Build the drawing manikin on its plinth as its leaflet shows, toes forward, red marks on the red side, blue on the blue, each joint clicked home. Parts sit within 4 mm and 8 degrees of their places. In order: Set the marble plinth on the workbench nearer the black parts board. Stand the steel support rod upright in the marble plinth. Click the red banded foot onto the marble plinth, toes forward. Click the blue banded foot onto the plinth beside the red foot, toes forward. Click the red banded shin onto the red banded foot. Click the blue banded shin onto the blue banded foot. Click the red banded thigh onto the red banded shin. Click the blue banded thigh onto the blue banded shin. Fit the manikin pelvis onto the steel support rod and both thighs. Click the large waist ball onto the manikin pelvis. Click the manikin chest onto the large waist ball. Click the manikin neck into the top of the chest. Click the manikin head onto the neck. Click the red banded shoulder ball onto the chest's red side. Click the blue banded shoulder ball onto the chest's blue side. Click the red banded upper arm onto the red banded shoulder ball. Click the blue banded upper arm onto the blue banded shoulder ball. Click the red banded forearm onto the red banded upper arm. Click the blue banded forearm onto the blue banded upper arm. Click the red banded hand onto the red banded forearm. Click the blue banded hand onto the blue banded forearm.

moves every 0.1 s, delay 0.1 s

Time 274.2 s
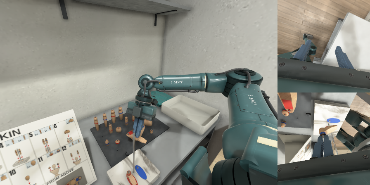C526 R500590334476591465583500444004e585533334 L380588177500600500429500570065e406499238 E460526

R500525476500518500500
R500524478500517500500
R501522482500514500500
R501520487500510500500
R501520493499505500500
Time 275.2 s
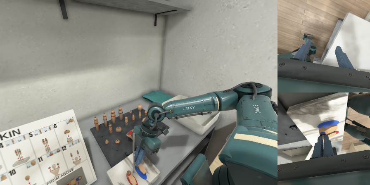C526 R500608323467591474562500422004e591541330 L380588177500600500429500570065e406499238 E460526

hold
R499504500
R498508499499500500500
R498509499
R500508499
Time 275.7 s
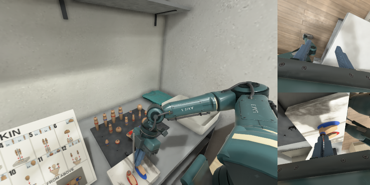C526 R500610323467590473562500422004e590541331 L380588177500600500429500570065e406499238 E460526

hold
R500501500
hold
hold
R500504500
R500509500
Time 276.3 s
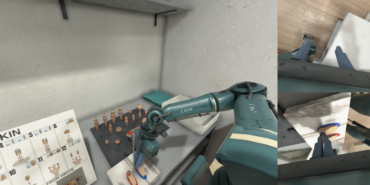C526 R500612323467590473562500422004e590541331 L380588177500600500429500570065e406499238 E460526

R500510500
R501511500
R500511500500500500500
hold
hold
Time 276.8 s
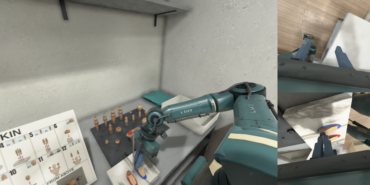C526 R499613323466590473563500422004e589541332 L380588177500600500429500570065e406499238 E460526

R500506500
R500502500
R500498500
R500496500
hold
hold
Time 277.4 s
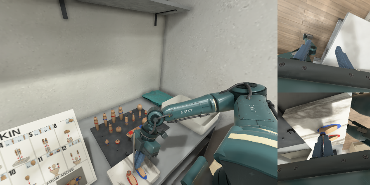C526 R500613323466590473562500422004e590541331 L380588177500600500429500570065e406498238 E460526

hold
R500495500500500500510
hold
hold
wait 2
R500501500
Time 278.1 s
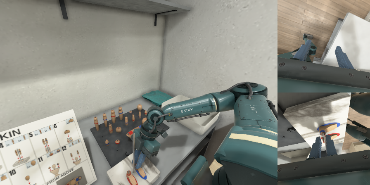C526 R500611323466590473562500422014e590541331 L380588177500600500429500570065e406498238 E460526

hold
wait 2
R508496506
R514492513
R512491518501498499500
R505492520502495498500
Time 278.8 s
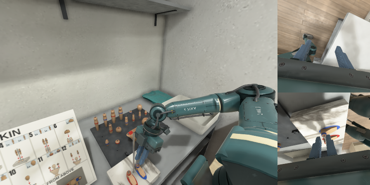C526 R503609327467590473563500422014e593542329 L380588177500600500429500570065e406499238 E460526

R492493523504491496500
R479495524505488495525
R470496526507486494500
R466495528508484494500
R465495528508484494500
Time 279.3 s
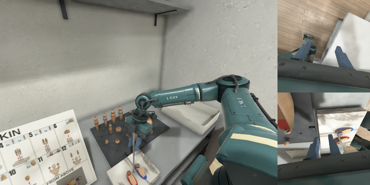C526 R495606340480595476578500437029e580537337 L380588177500600500429500570065e406498238 E460526

R465495528509484494500
R464495529509483495500
R464494530509484496500
R464495530510484497500
R463494530511483498500
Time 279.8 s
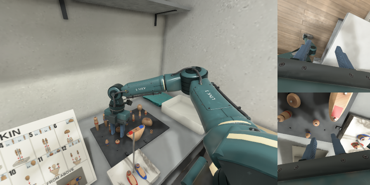C526 R475603356496599488593500464039e551532346 L380588177500600500429500570065e406498238 E460526

R464494530511484498500
R464495530510484498500
R463495530510484499500
R462494531511484500500
R463494530511484501500
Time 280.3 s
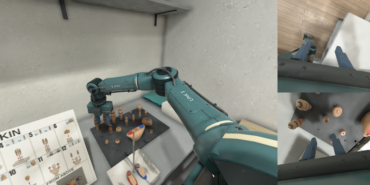C526 R455599372501600506600500494039e526532344 L380588177500600500429500570065e406498238 E460526

R466494528510485501500
R473495522508488501500
R482497516506492501500
R491498509504496501500
hold
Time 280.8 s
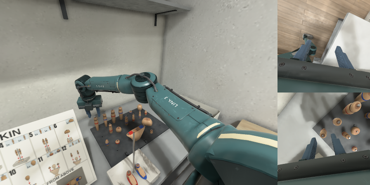C526 R440597384497598520599499517039e508535338 L380588177500600500429500570065e406499238 E460526

hold
hold
R500509503
R500518506
R500524504
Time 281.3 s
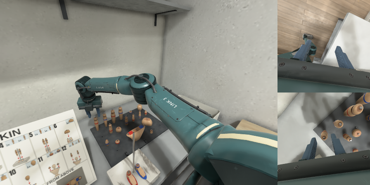C526 R440599385497598521599500517039e508536338 L380588177500600500429500570065e406499238 E460526

R500526502
R500525500
R500522500
R500513500
R500506500
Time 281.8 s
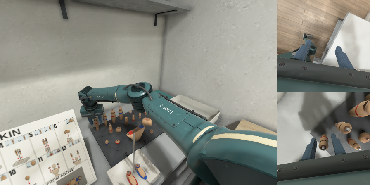C526 R440612386497598521599500517039e506544337 L380588177500600500429500570065e406499238 E460526

hold
hold
R500500500500500500461
hold
hold
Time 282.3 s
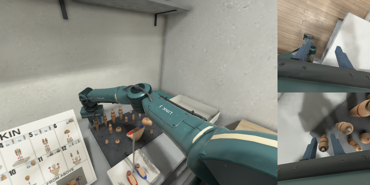C526 R440613386497598521599500517028e506544337 L380588177500600500429500570065e406499238 E460526

hold
hold
hold
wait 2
R500489500
R500476500
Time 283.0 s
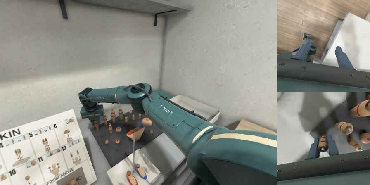C526 R440611386497598521599500516021e506543338 L380588177500600500429500570065e406499238 E460526

R500462499
R502452496
R505447492499502500500e511468502
R508448486499504500500e515465501
R512458478500506500500
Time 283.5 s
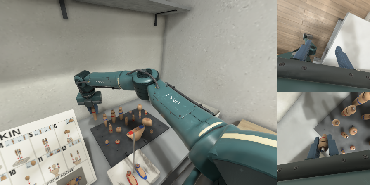C526 R442589383497598521599500515021e510532339 L380588177500600500429500570065e406499238 E460526

R516467471500507500500
R522476463499509499500
R526483455499511499500
R527490451499512499500
R527494450499512500500
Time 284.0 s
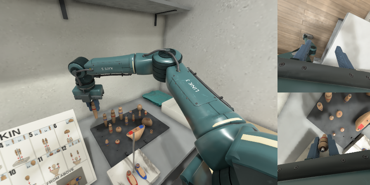C526 R452574363500598521600500498021e524517340 L380588177500600500429500570065e406498238 E460526

R527497451499511500500
R528499451499511499500
R528501450500512499500e515487496
R528504449500512499500e512488496
R527508451499512499500e507492497
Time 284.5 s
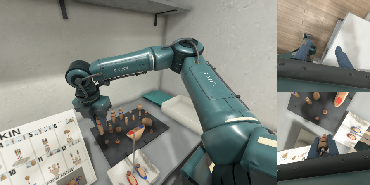C526 R467573336504598521597501477021e537510339 L380588177500600500429500570065e406499238 E460526

R526513452499512500500e503494497
R525521454499512500500
R524527457499512499500
R523531463499511499500
R522532472499509500500
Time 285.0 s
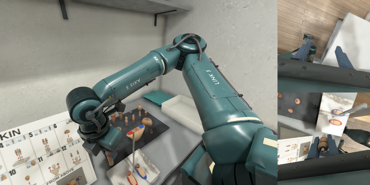C526 R481583311509598519590500456021e537507338 L380588177500600500429500570065e406499238 E460526

R525529487499507500500
R527524500499504500500
R524517508500502500500
R518510511
R509505507e513501502
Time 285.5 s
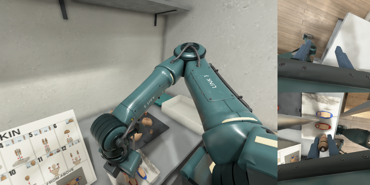C526 R494596308511598518585500448021e541513341 L380588177500600500429500570065e406499238 E460526

R503501502500500500500
hold
hold
R498501508
R495502515
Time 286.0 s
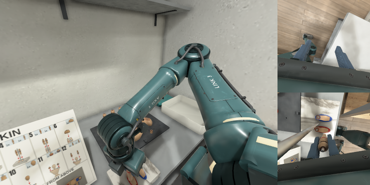C526 R495597310511598518585500448021e544514341 L380588177500600500429500570065e406499238 E460526

R495503518
R496504517
R497504511500500501500
R498504505
R500506501
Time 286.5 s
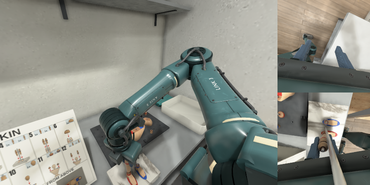C526 R493599318510598518585501448021e548517342 L380588177500600500429500570065e406499238 E460526

R500507500
hold
R500501500
hold
hold
R500504500
